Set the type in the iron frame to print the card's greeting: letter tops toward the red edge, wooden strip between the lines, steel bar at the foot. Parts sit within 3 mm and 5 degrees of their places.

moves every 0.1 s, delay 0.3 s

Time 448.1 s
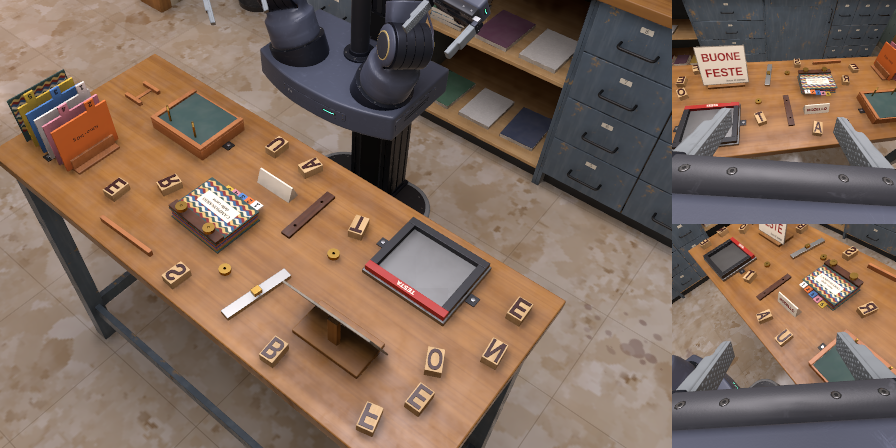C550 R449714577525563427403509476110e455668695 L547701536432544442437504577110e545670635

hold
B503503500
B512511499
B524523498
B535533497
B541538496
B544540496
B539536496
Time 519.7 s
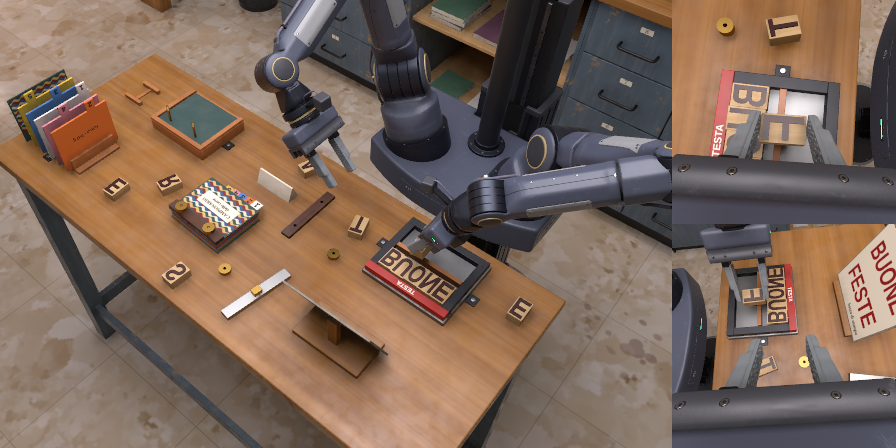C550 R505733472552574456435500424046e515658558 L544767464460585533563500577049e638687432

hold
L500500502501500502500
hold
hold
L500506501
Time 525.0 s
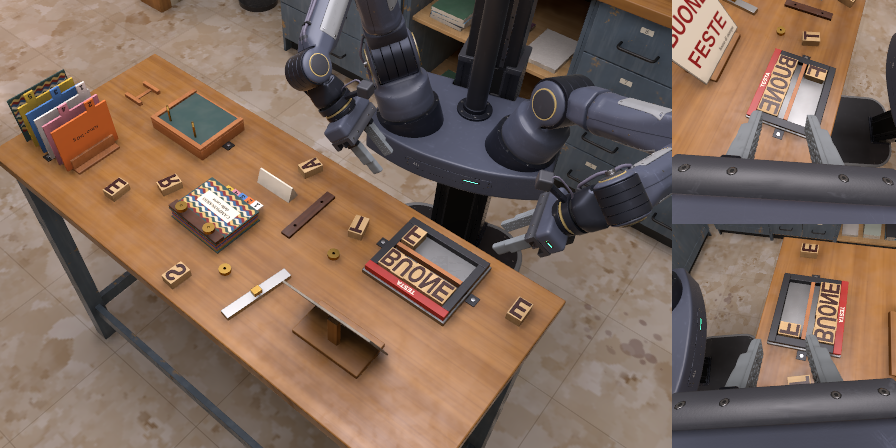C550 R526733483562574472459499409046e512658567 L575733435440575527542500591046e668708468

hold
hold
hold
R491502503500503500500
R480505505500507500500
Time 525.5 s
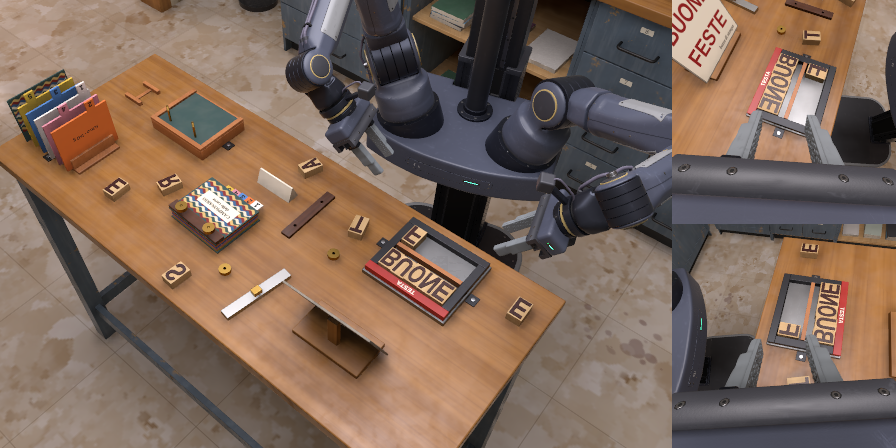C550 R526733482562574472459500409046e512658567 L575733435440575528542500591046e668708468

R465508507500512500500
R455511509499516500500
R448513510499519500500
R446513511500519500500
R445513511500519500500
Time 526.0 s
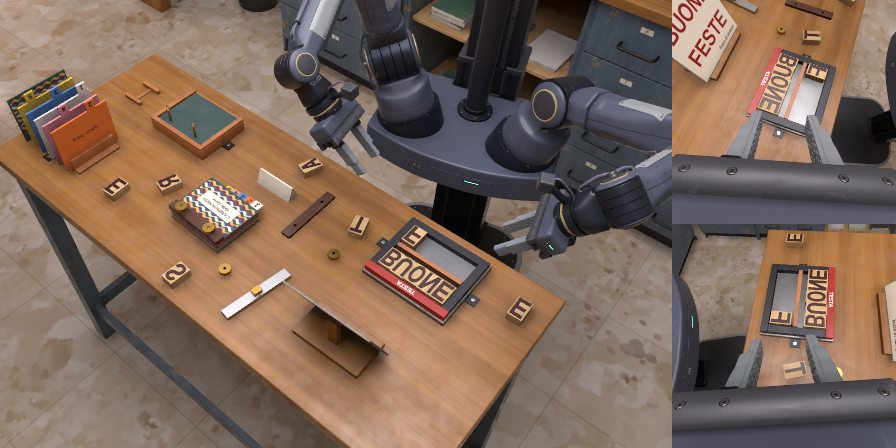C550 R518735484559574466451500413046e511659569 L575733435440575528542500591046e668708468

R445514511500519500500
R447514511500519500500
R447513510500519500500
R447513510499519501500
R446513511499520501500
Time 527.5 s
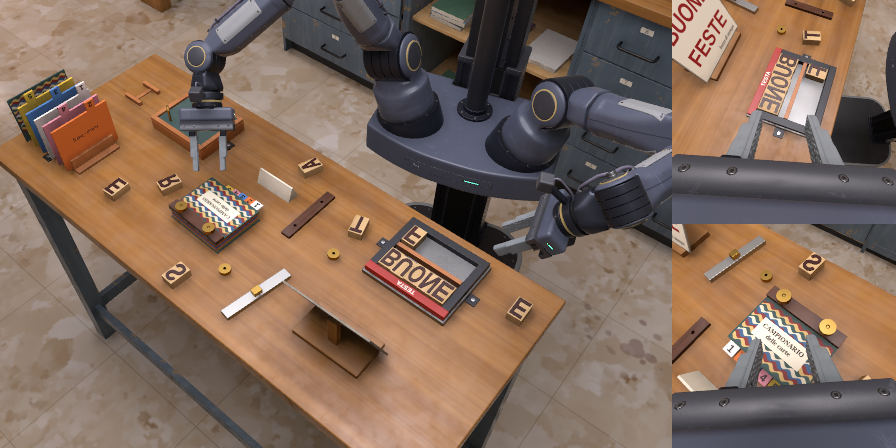C550 R432758501499572431400499501046e495668558 L575733435440575528542500591046e668708468

R446513514500519501500e480522485
R445513514500520501500e479525484
R445514514499520500500e478527486
R447513513499519500500e479528489
R453514511500517501500e481528489
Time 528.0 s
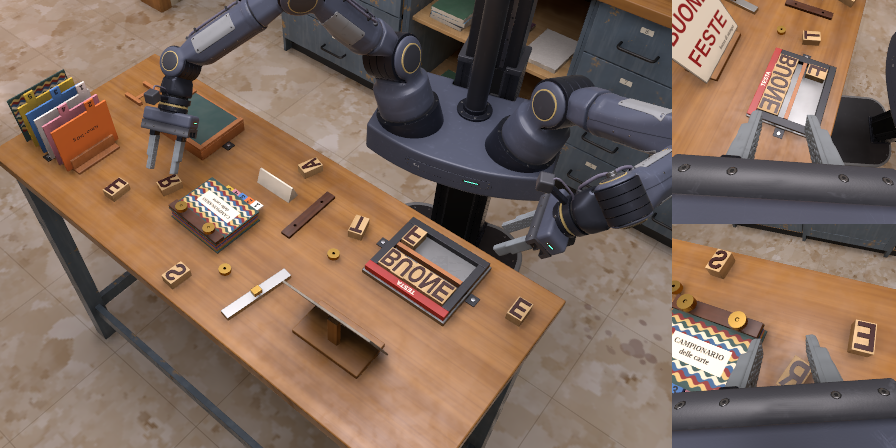C550 R404765508477573435406500534046e484677551 L575733435440575528542500591046e668708468

R458516507500515501500
R472516499500509501500
R484515495
R494509495
hold
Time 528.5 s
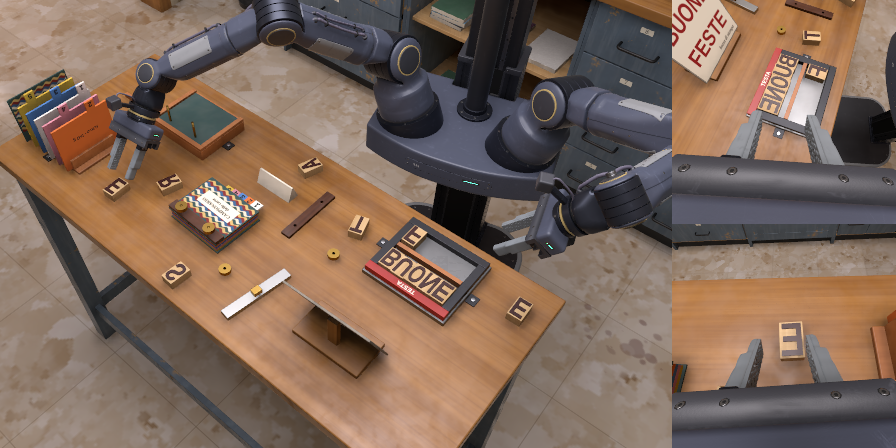C550 R379773513459572445420500560046e473692545 L575733435440575528542500591046e668708468

hold
hold
hold
hold
hold
R501498500
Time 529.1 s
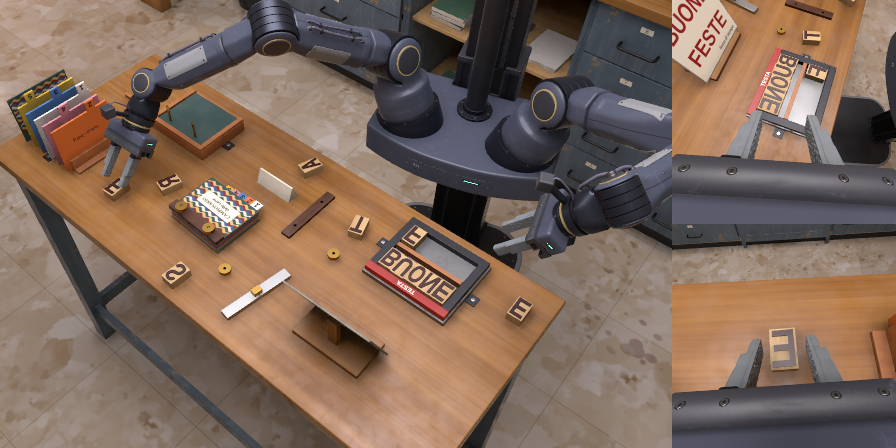C550 R376776511457572445421499561046e471697544 L575733435440575528542500591046e668708468

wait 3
R501501500
R500503500499500499500
R500505499
R499505499
R499504499
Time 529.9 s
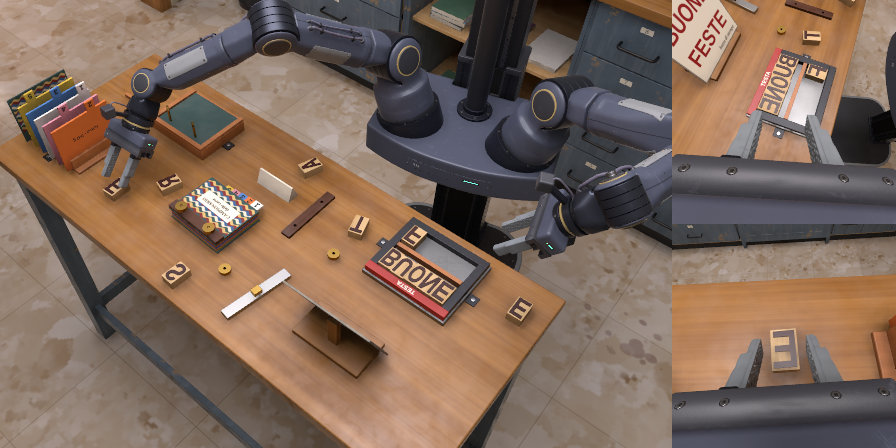C550 R377777511458572445421499561046e471697543 L575733435440575528542500591046e668708468

R499504500
R500504499500499500500
R500505499
R500504499
R500503500
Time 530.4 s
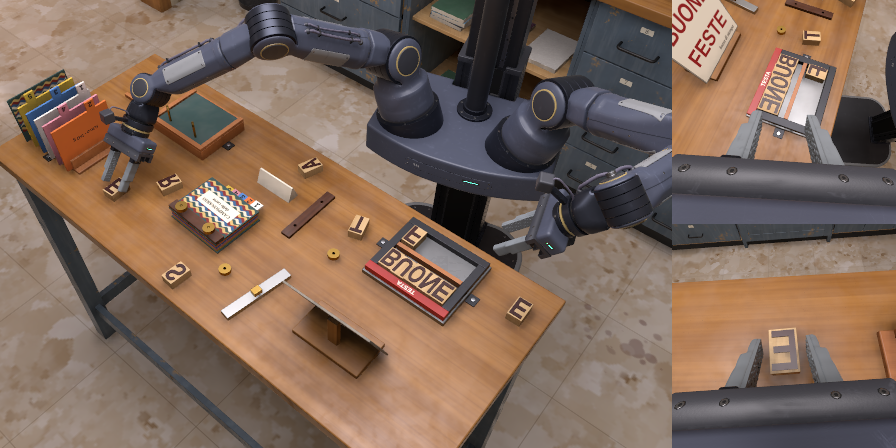C550 R376779510458572445421501561046e469699543 L575733435440575528542500591046e668708468

R500500500
hold
R501498501500500500477
R501499501
hold
hold
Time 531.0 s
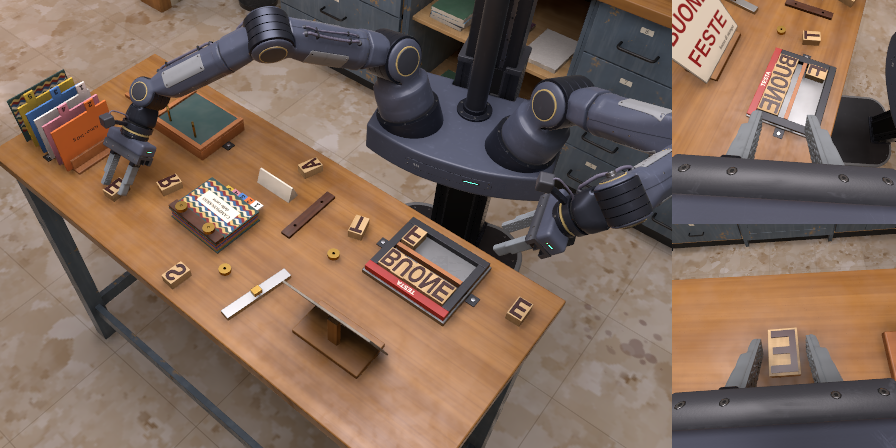C550 R375781509459572444420501560046e468701543 L575733435440575528542500591046e668708468

hold
hold
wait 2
R502489500
R506478499
R516465497
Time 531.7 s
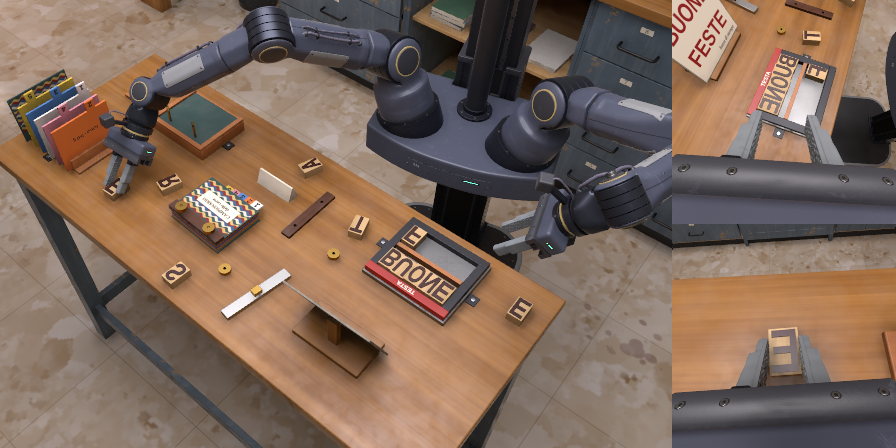C550 R375781510459572444420501560031e468701543 L575733435440575528542500591046e668708468

R526459494
R536458491500501500500e534459498
R542465490e537461500
R549474488e539462505
R553483488e538466509
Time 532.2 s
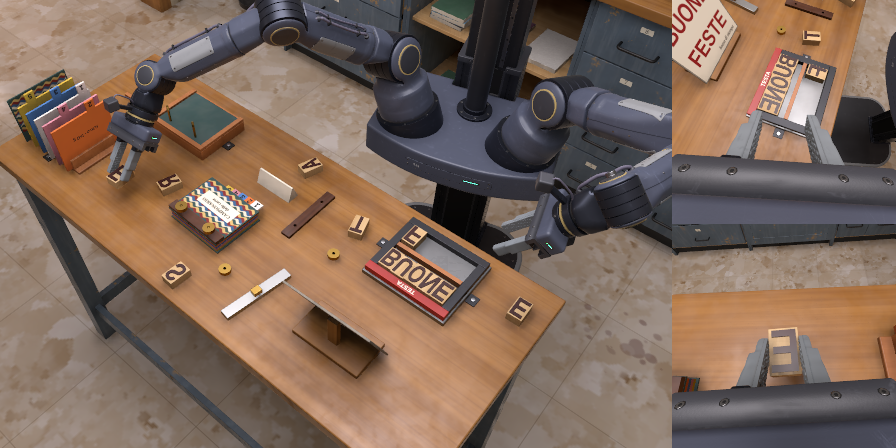C550 R383767507458572444420501560031e475691544 L575733435440575528542500591046e668708468

R555491487e536470512
R554496487500501500500e532475514
R556499487e529477516
R557499487
R555499487
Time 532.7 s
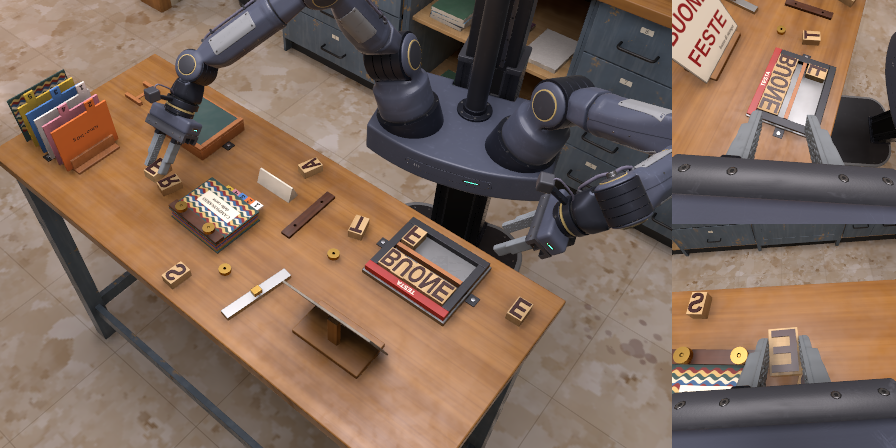C550 R408757501458572445421500561031e494672547 L575733435440575528542500591046e668708468

R555500486500500499500
R555500487
R555500487
R555500487
R555500487500501500500
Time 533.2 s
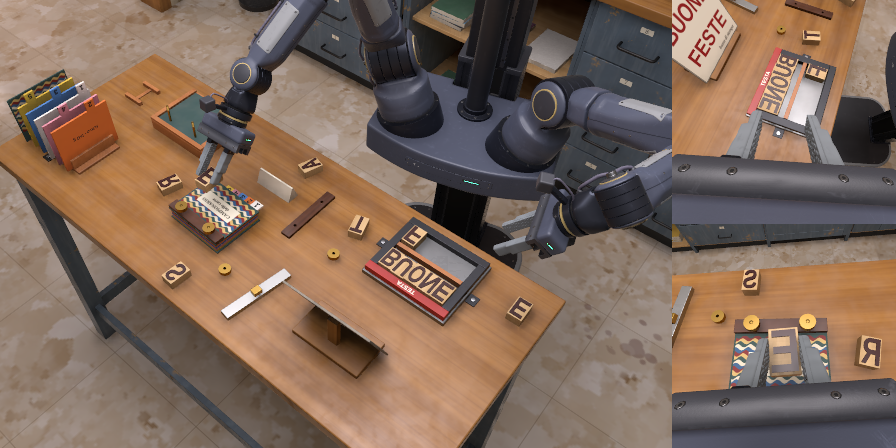C550 R436757493457572445422501562031e508662557 L575733435440575528542500591046e668708468

R555500487
R555500487
R555500487
R554500487
R555500487500501499500
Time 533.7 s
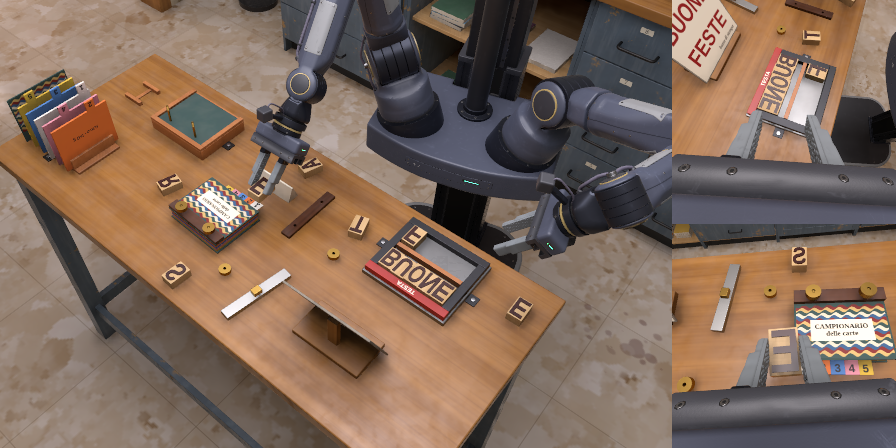C550 R465757486457572446422500563031e514658566 L575733435440575528542500591046e668708468

R554500487
R554500487
R555500487500500500500
R556499487e528501484
R556500487
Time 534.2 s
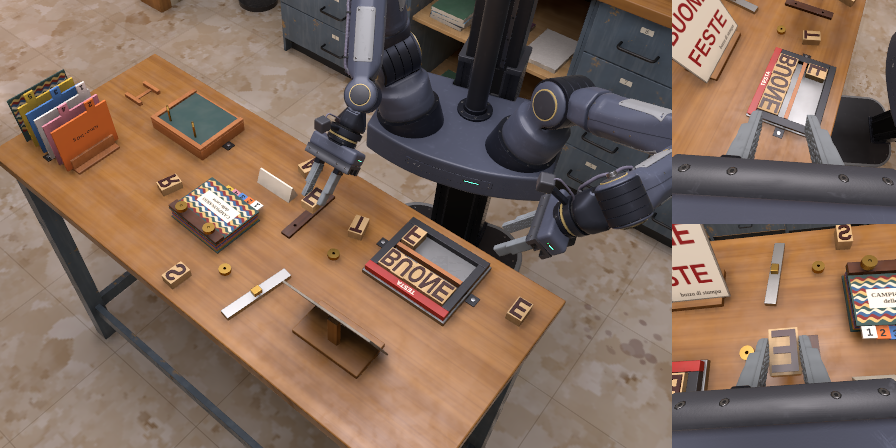C550 R490757479456572446423501564031e521657564 L575733435440575528542500591046e668708468

R554502487
R554505487500501500500
R553509487
R551514488
R549519488
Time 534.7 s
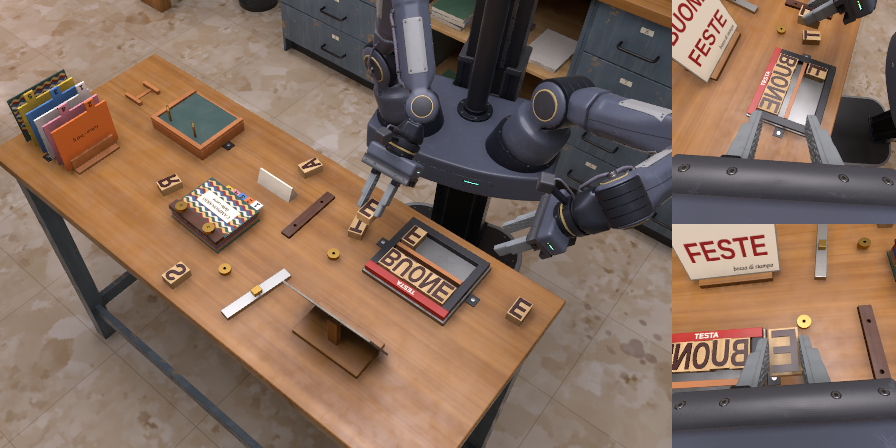C550 R519758472456572446423501564031e534657556 L575733435440575528542500591046e668708468

R545521489
R537519492e532515483
R525514495
R511507498
R503502500
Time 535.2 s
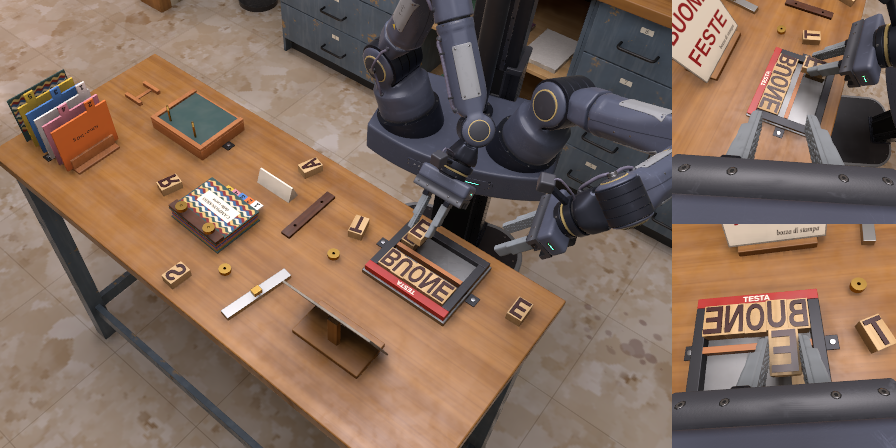C550 R545766465455572447424500565031e552663543 L576733435440575528542500591046e668708468

hold
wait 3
R498499502
hold
R498499502
hold
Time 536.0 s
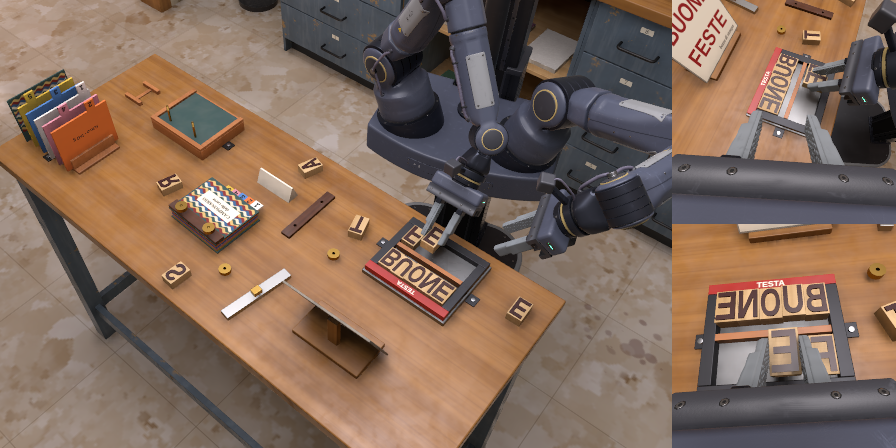C550 R552770463456572447424501564031e558666540 L576733435440575528542500591046e668708468

hold
hold
R500508501
R500516501
R499518501
R499516501
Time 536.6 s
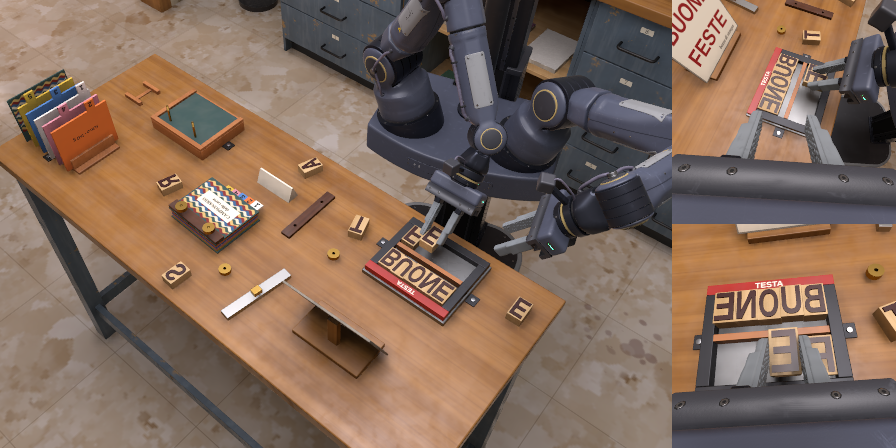C550 R551770463456572447424501564031e558666540 L576733435440575528542500591046e668708468

R499512502
R498507503500500499510
R499502503500500500505
R499500502
hold
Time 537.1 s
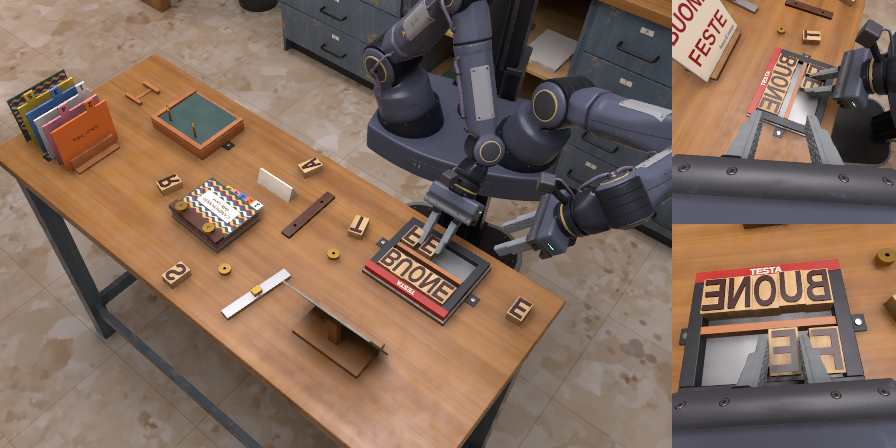C550 R551778463456572447424501565031e563670536 L576733434440575528542500591046e668708468

hold
hold
hold
hold
hold
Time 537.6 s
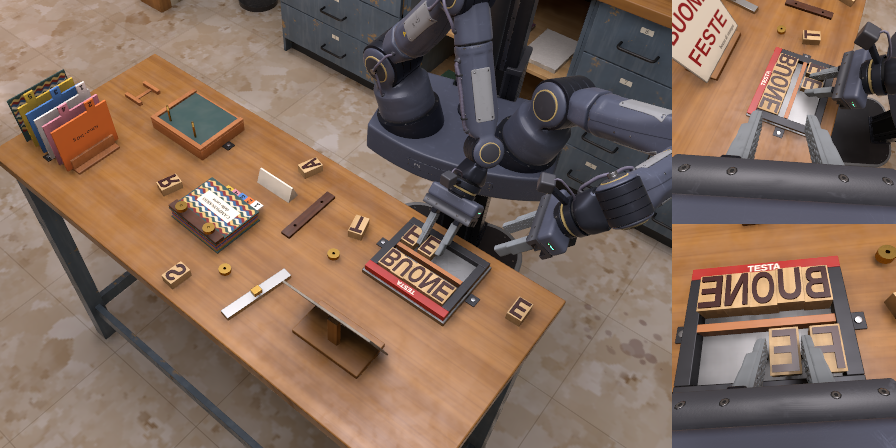C550 R551778464455572447424500564036e563670536 L576733434440575528542500591046e668708468

hold
R500498501
R500495500
R498486500
R495479500
R487476499500501499500
R476479497500501499503
R461484492
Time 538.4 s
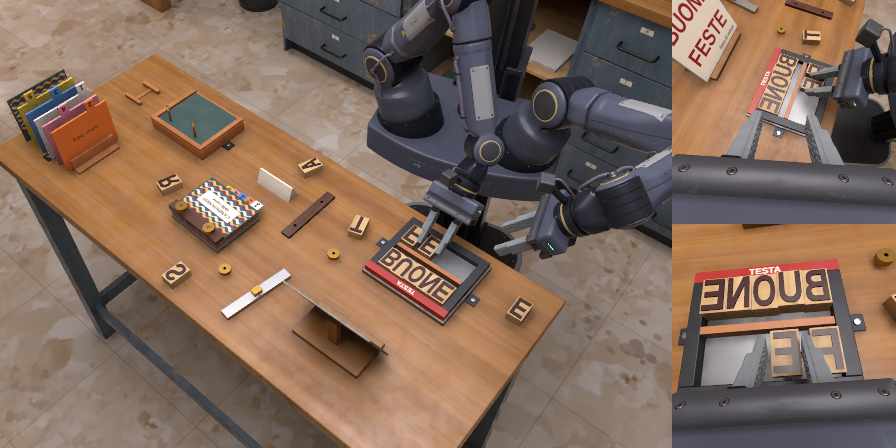C550 R551777463456572447424500565036e562669537 L576733435440575528542500591046e668708468

R451491488
R445496485501501500500
R443498484
R445499485e476502490
R443499485500500499500e475503490
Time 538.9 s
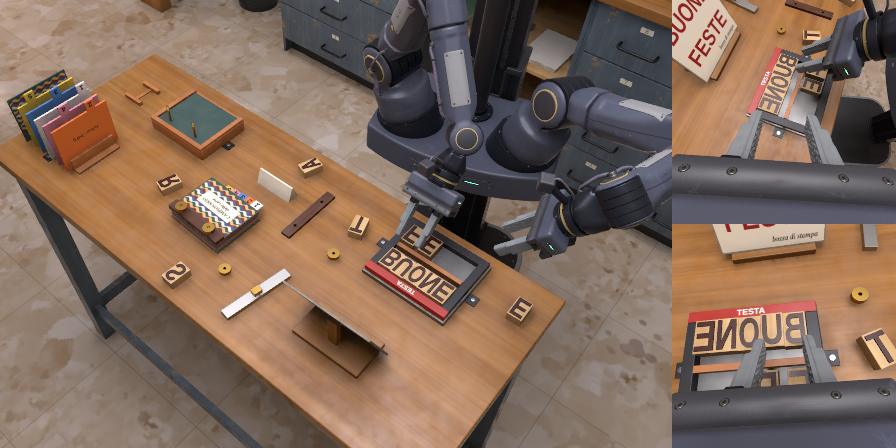C550 R536767460456573447424501565039e549664540 L575733435440575528542500591046e668708468

R445499487500500499503
R443499489500501499500
R443499492
R442499494500501500500
R441499496501501500500
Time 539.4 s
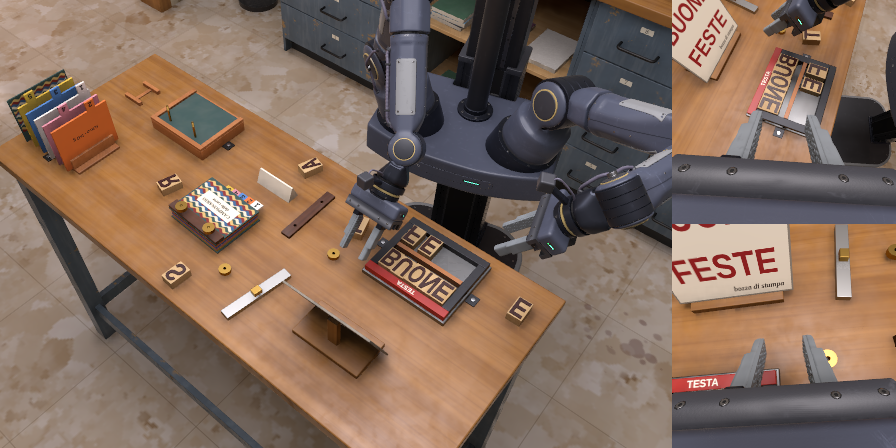C550 R507767452456574449425501566039e535666535 L576733435440575528542500591046e668708468

R442499498
R442499501
R443499503500501499500
R443499505500501499503
R441499507
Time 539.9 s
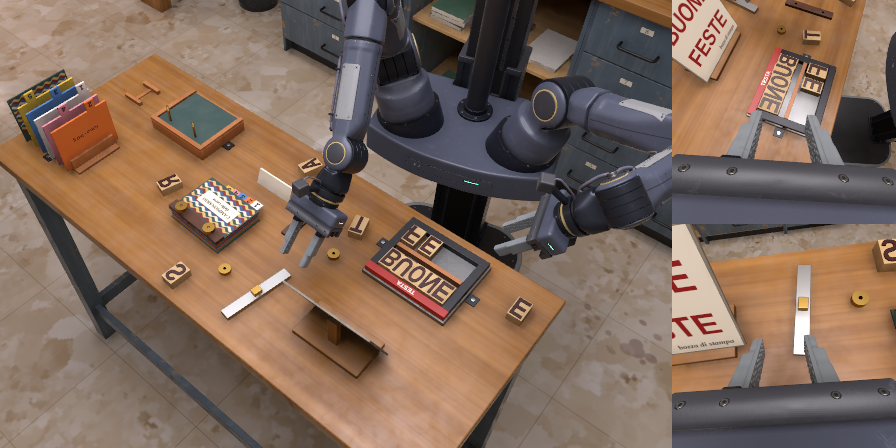C550 R478767449456575451426500567042e517669533 L575733435440575528542500591046e669708468

R442500508500500500500
R441500508500501500504
R443502507
R445504506501500500500
R454511503501500500500
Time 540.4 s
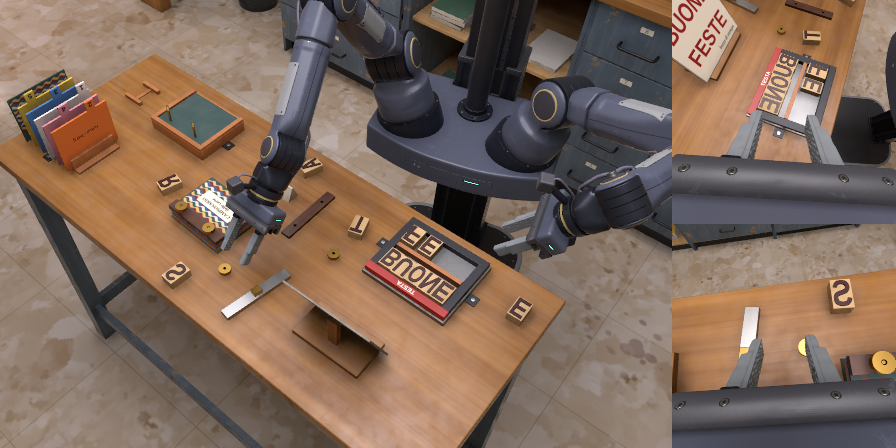C550 R448767451456576452427501568045e497675538 L575733435440575528542500591046e669708468

R466516498
R478519494
R486517493500500500500
R494510495
R498504499
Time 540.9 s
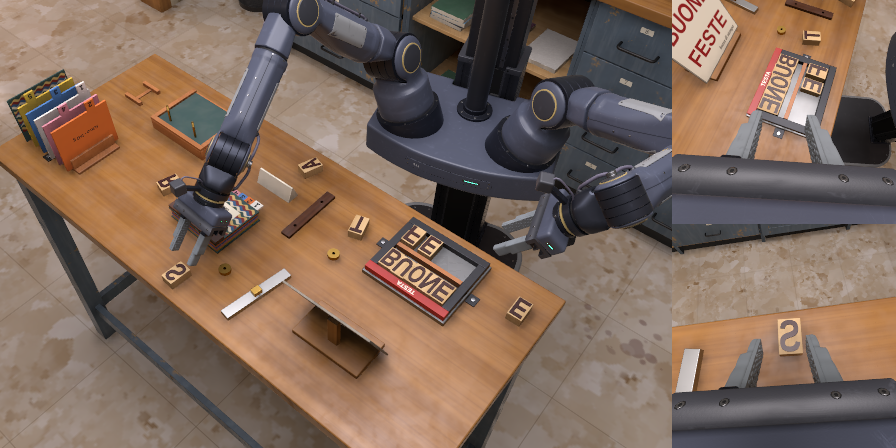C550 R423771453456577453427500569046e480687541 L575733435440575528542500591046e669708468

hold
hold
hold
hold
hold
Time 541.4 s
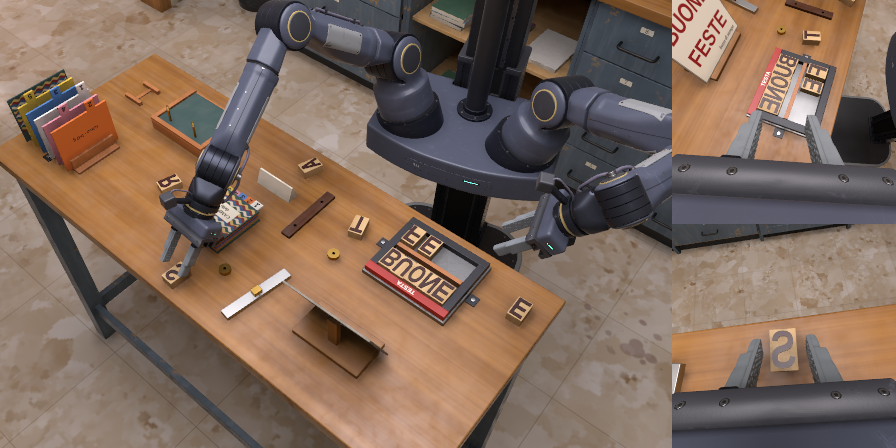C550 R419776451456577453427500569046e477692538 L575733435440575528542500591046e669708468

R501499500
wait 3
R500500501
R500503501500501500500
R499505500
R499505499
R499504499
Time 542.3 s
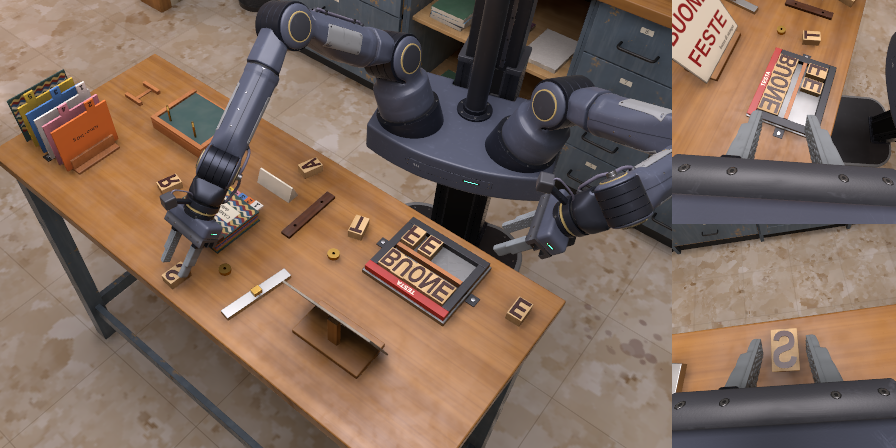C550 R419776450456577453427500569046e477692538 L575733435440575528542500591046e669708468

R499504500
R499505500
R499505500500501500500
R499504500
R500502500
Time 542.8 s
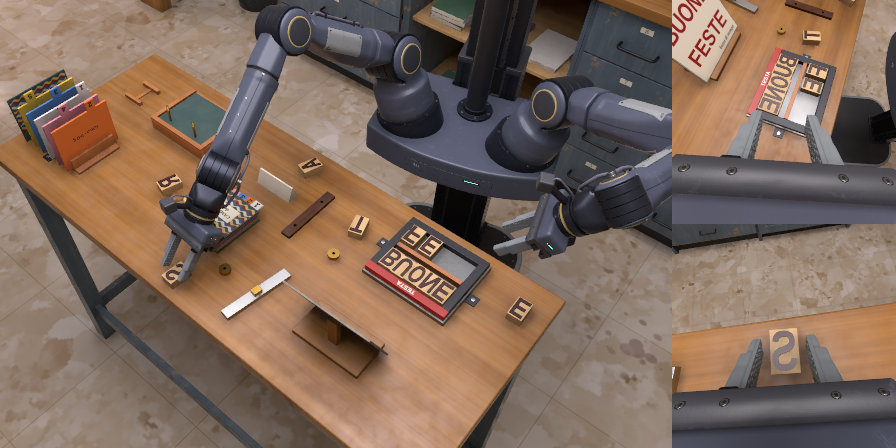C550 R419779450456577454428500569046e477694537 L575733435440575528542500591046e669708468

R500500501
hold
R500499501499500500477
Re502500497
R500499501500500500500
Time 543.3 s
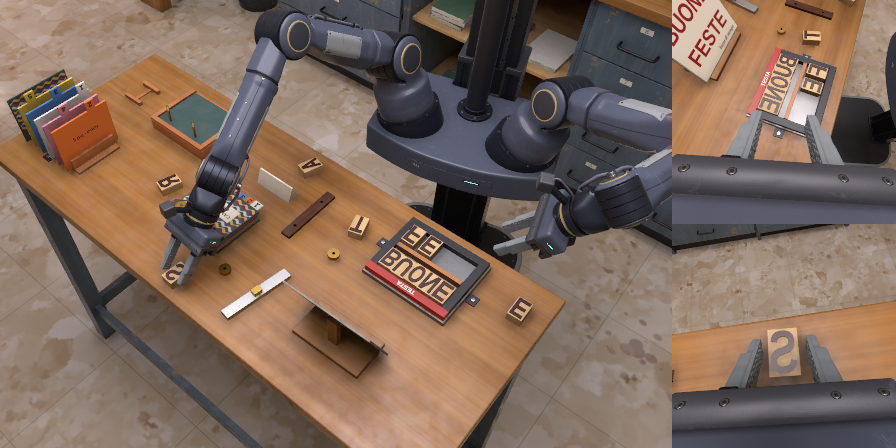C550 R418781449455577454429500570046e477695535 L575733435440575528542500591046e669708468

hold
hold
hold
hold
hold
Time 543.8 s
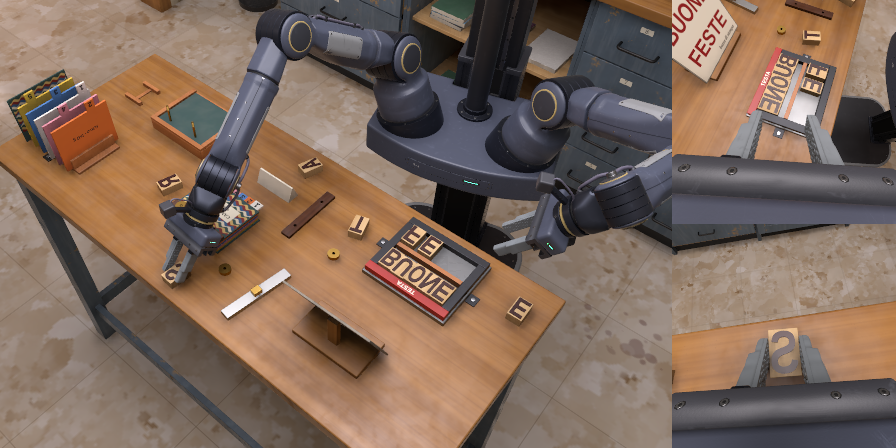C550 R418781449455577454429500570031e477695535 L575733435440575528542500591046e669708468

R502489501
R506479501
R515472502
R527473502500499500500
R540479503
R551488504
R557495504
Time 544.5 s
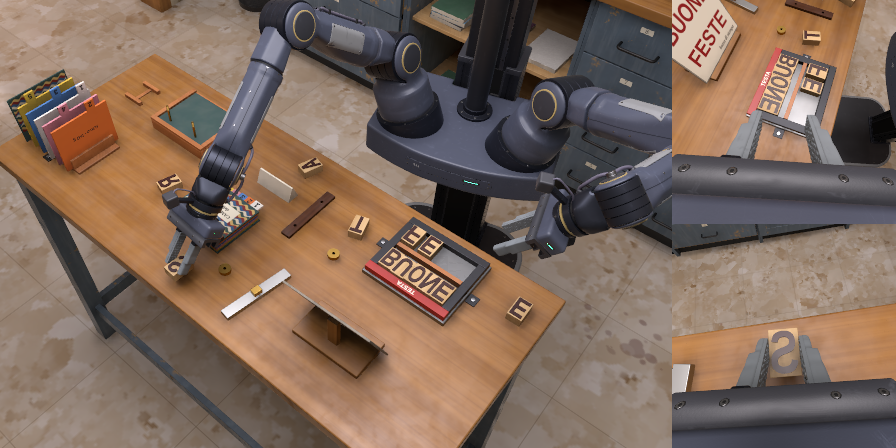C550 R421775449455577454429500570031e479690537 L575733435440575528542500591046e669708468

R557498504500499500500
R558499504
R557499505e541483493
R557500505e541486493
R557500504e540488495
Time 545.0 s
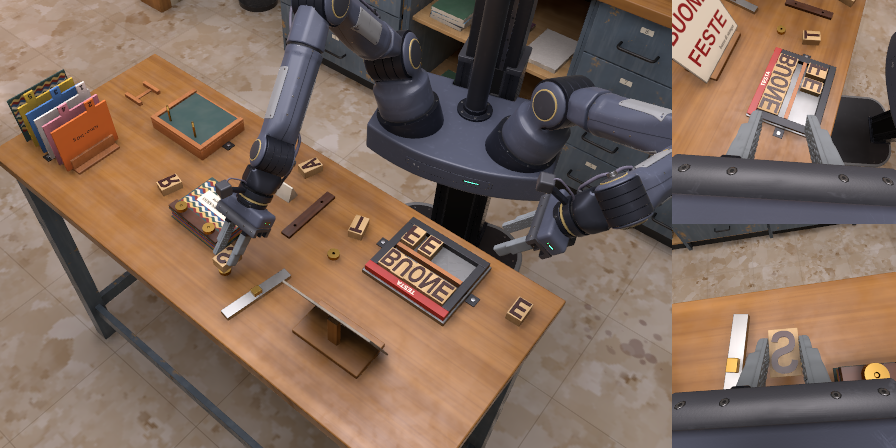C550 R449769451456576453427500569031e495677537 L575733435440575528542500591046e668708468

R557500504500499500500e537490496
R558500504e536491498
R557500505e533493499
R557500504501499499500e531495501
R558499504e530496501
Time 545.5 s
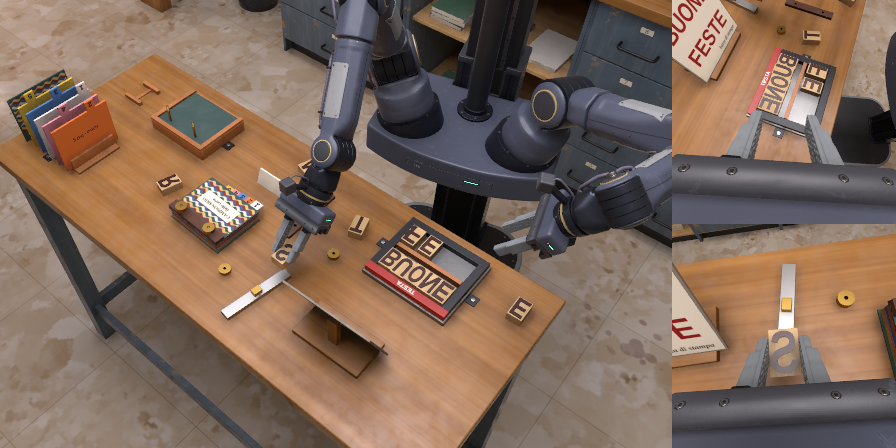C550 R478769452456576452427500568031e516669534 L575733435440575528542500591046e668708468

R556499504e528497501
R557500505e527498501
R558500505500499500500e526500501
R557500504
R556500504
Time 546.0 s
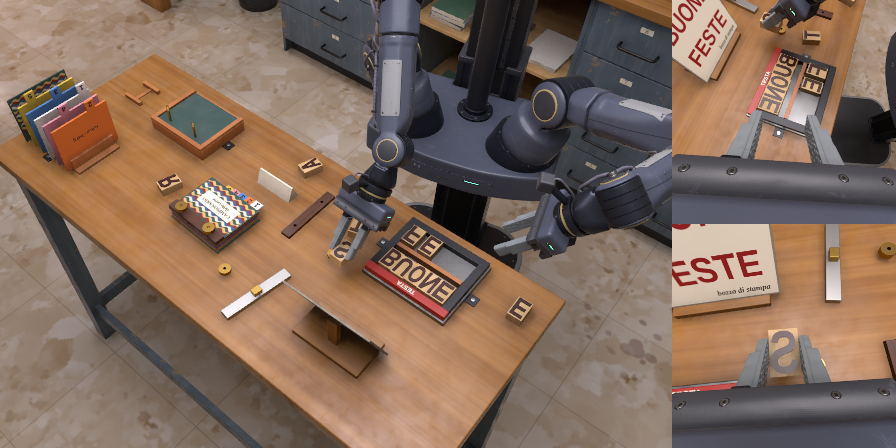C550 R507769454457577452426500567031e532666535 L575733435440575528542500591046e668708468

R555499504
R555499504500499500500
R555500505
R555501504
R543502504
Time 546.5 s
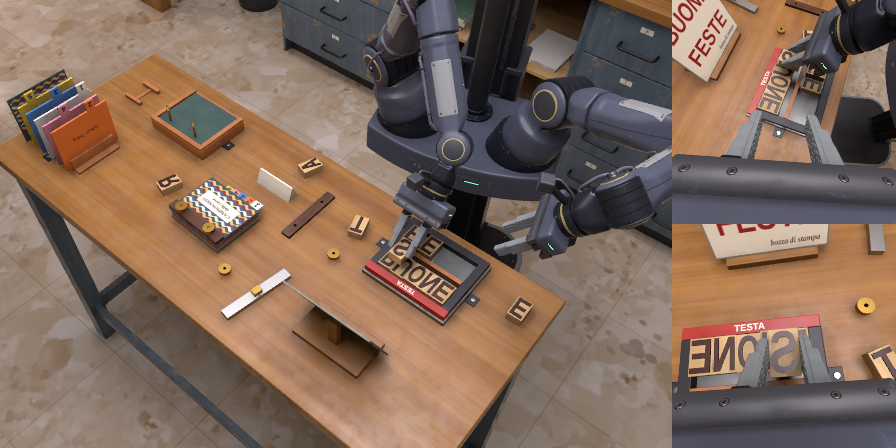C550 R534769455457577452425500566031e546666535 L576733435440575528542500591046e668708468

R529502503500499499500
R513501502
R505500501
hold
hold
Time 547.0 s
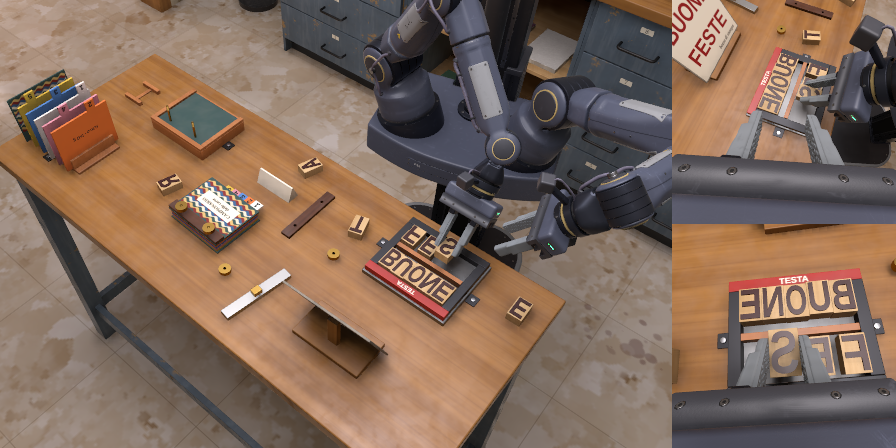C550 R558770456458577452425500566031e557669534 L576733435440575528542500591046e668708468

hold
hold
hold
R498499502
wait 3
R500507500499500501500
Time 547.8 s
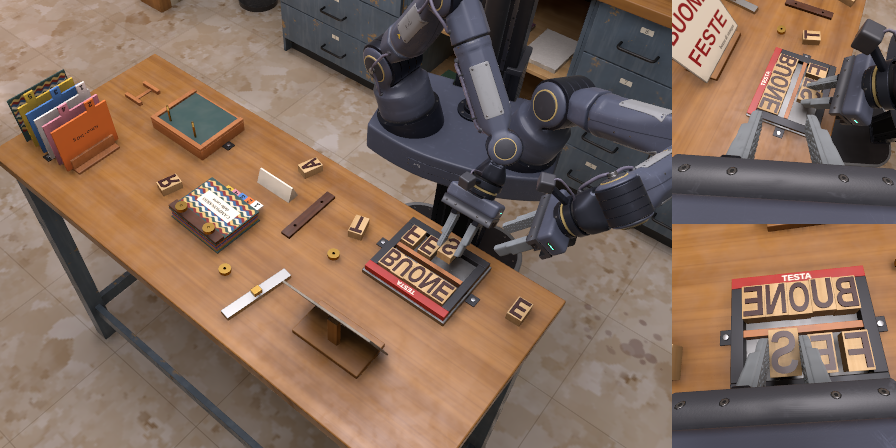C550 R559770456459577451424501565031e557669534 L576733435440575528542500591046e668708468

R500514499
R500516500
R499513502
R497508504
R495504505
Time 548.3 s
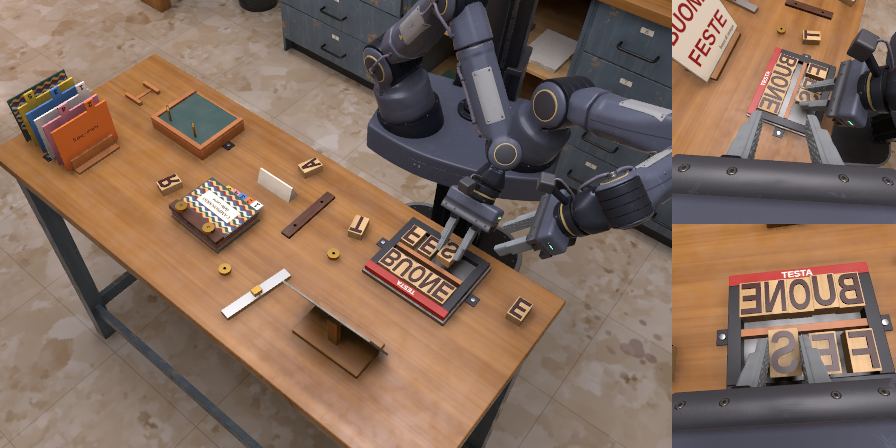C550 R559774456458576451424500565031e559671533 L576733435440575528542500591046e668708468

R495503505
R495504505e503500501
R496504504e504501501
R497502503500500500510e502501500
R498500502500500500505
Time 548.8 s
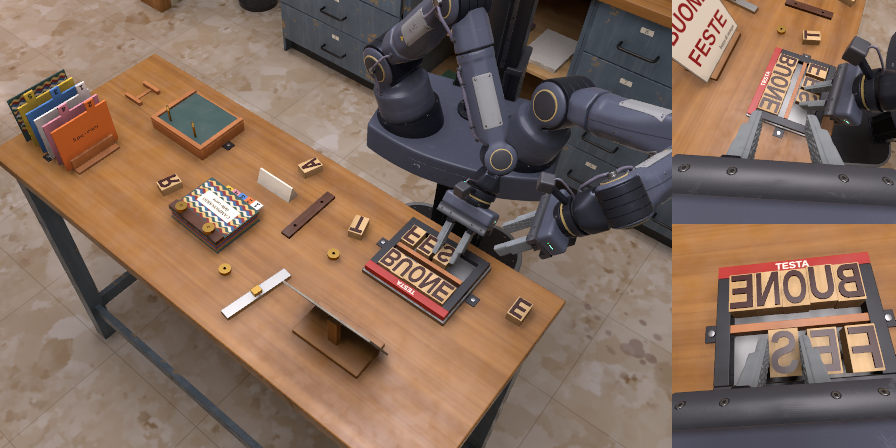C550 R558777457458576451424501565031e561672532 L575733435440575528542500591046e668708468

R499500502
hold
hold
hold
hold
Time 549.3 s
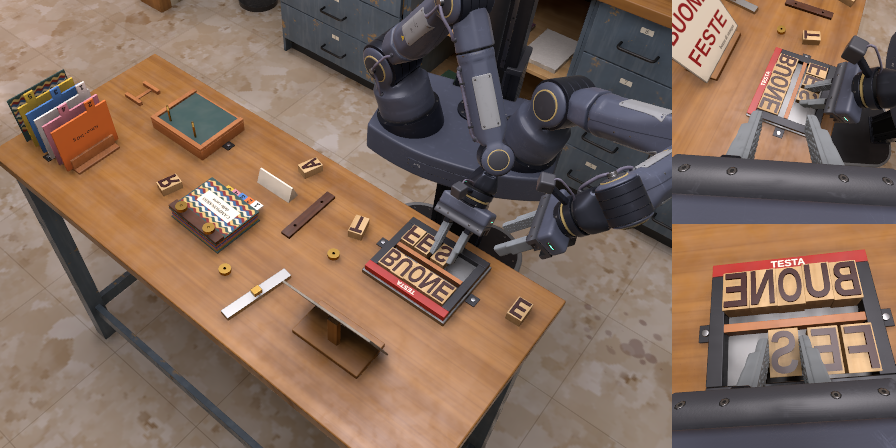C550 R557778458458576451424501565031e562672532 L576733435440575528542500591046e668708468

hold
R500497501
R500494500
R497486500
R492479500500499500505
R479471499499498500500
R465466497499496500509
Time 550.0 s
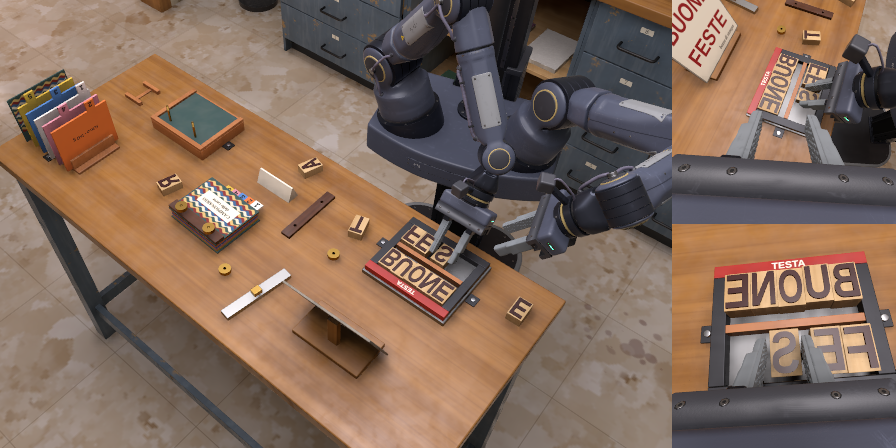C550 R557777458458576451424500565036e561672532 L576733435440575528542500591046e668708468

R455464496499495501500
R452466496499495501505 L498499502
R451469495498495501500 L490498504500496500500
R450471495498495501505 L478497508500492500500
R447472495498495501500 L463497514500488499500
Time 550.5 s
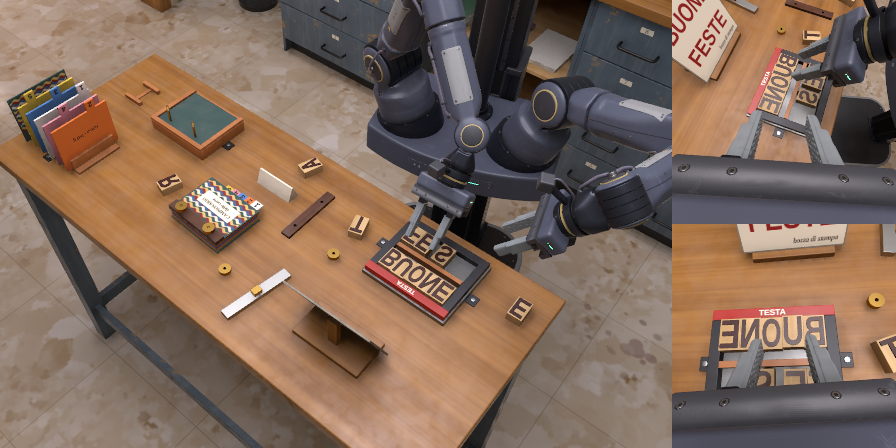C550 R542761456461575448420500561050e547664540 L575733435440575528542500591046e668708468

R447473495499495501504 L452499518500484499500
R447473495499495501500 L450503520500481499500
R448473495498494501503 L456508519499480499500
R447475495498494501500 L465511518499479500500
R447479495498494501500 L474513516500479500500
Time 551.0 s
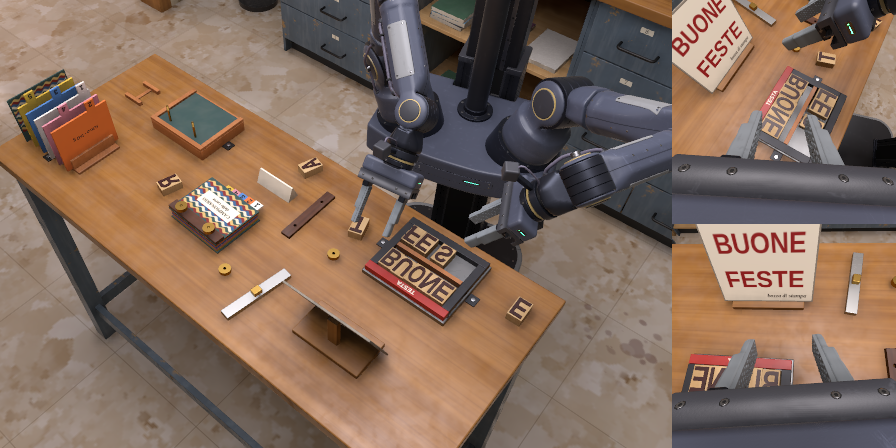C550 R516747453464574443415501553059e527659550 L559733440436576516524499597046e665703468

R447481494498495501500 L479517515500479500500
R447483494498495501500 L480520516500479500500
R457487496499496501500 L480521518500480500500
R470491498 L480521518500480500500
R486495500499499501500 L480518517500479500500
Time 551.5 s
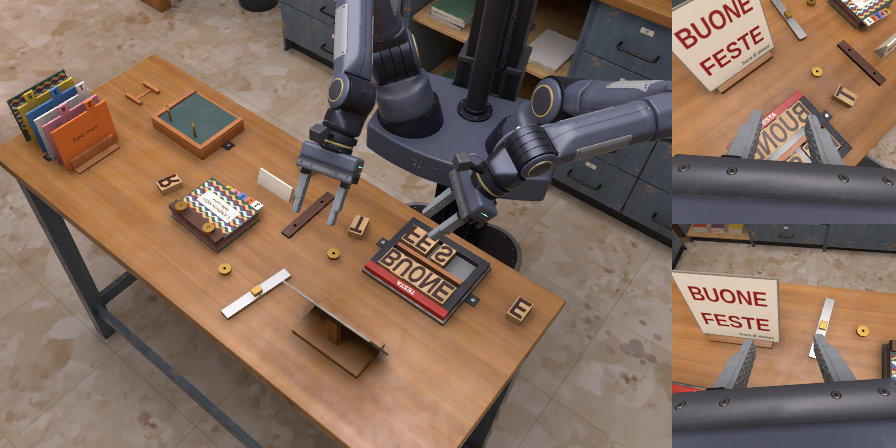C550 R488736450469572437411501545062e512660558 L544741448436576492487500599046e657689474

L480515516500479500500
R500499501 L481511514501479500500
L482510513501479500500
L483509513500479500500
L483510515500479500500
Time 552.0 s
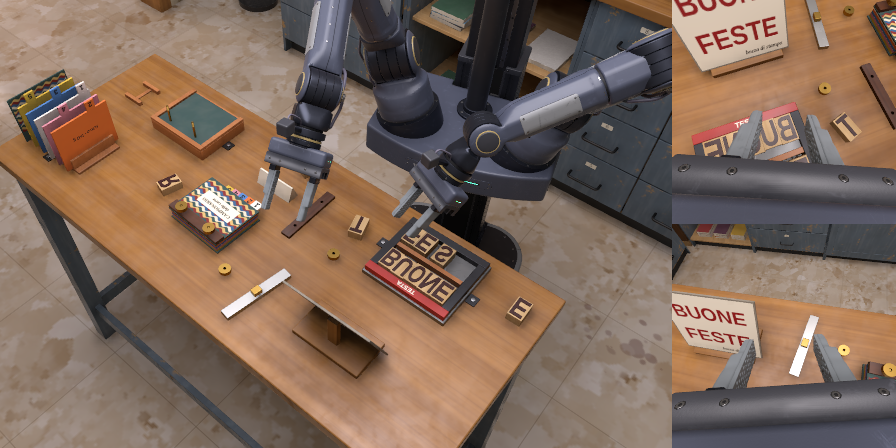C550 R477733449471570435409501542062e506662559 L533750457443576470453500589046e639673483

L482513520500480500500
L481517526500480500500
L482523534500482500500
L482529541500484500500
L485531539500485500500
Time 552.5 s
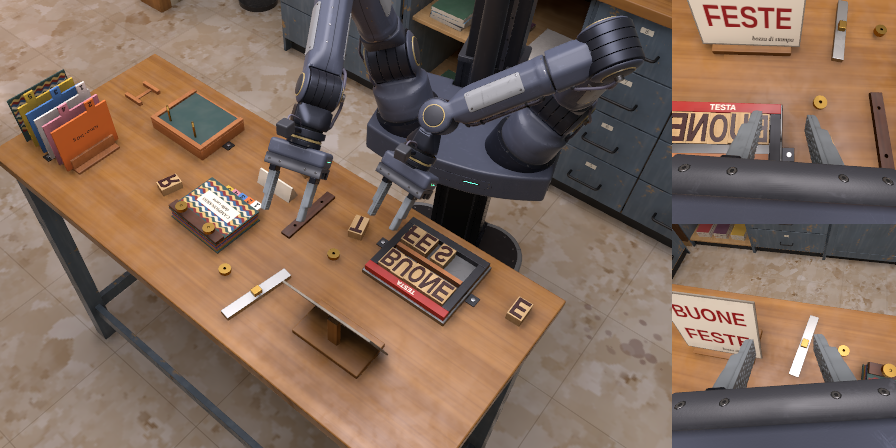C550 R477733449470570435409500542062e506662559 L524756465457577452426500567046e618670487

L487532534500486500500
L491529518500490500500
L493523504
L497512497
hold
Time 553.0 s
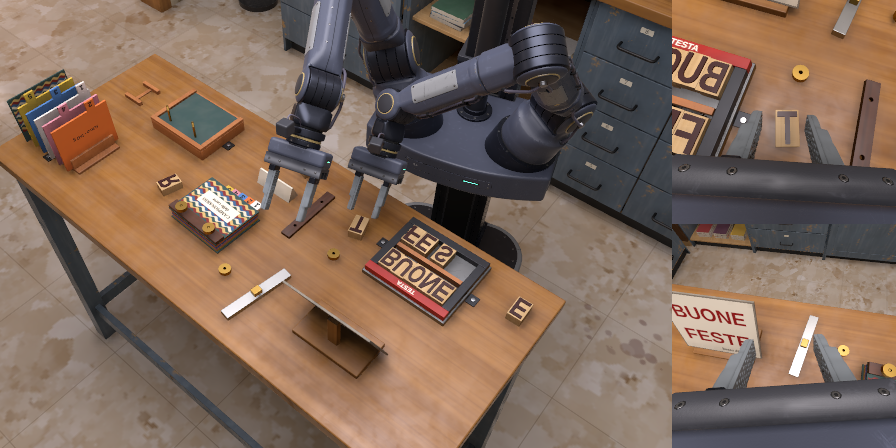C550 R477733449470570435409500542062e506662559 L516770481471577443411500546046e590676492

R502499501
hold
L501500500
hold
R502499500
